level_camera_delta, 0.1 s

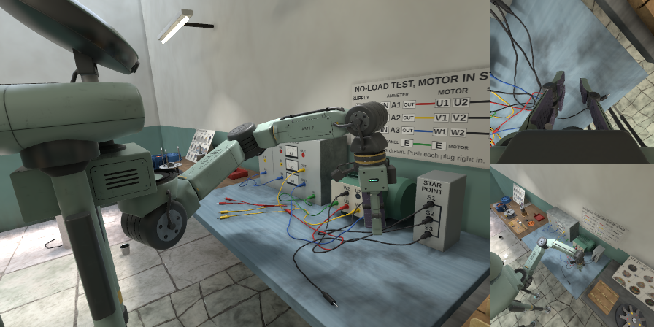R 281 298 553, 10 99 -3, -32 1 -95, 26. Base. Camera 437, -2 23 97, 100 8 0

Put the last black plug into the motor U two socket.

R458514479500531501500 B500500500
